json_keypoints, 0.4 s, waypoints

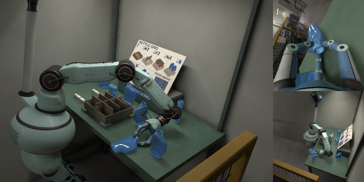R 206 -417 30, -90 15 -41, 41 -3 -91, 28, tips 0 -22 146, 18 11 146, -20 12 147. Base. Camera -571 -1144 805, 64 63 -43, 73 -68 10
{"arm": {"points": [314.4, -434.4, 79.3, 196.4, -416.0, 52.4, 216.0, -417.7, 8.3], "thumb": [0.0, -22.5, 145.8], "index": [17.7, 10.6, 145.9], "middle": [-19.8, 12.2, 146.7]}, "base": [0.0, 0.0, 0.000]}

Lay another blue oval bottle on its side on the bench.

{"arm": {"points": [314.0, -434.5, 80.0, 195.1, -416.0, 54.7, 217.1, -417.9, 6.3], "thumb": [0.0, -25.5, 145.8], "index": [20.5, 12.0, 146.0], "middle": [-22.2, 13.2, 146.8]}, "base": [0.0, -0.2, 0.000]}
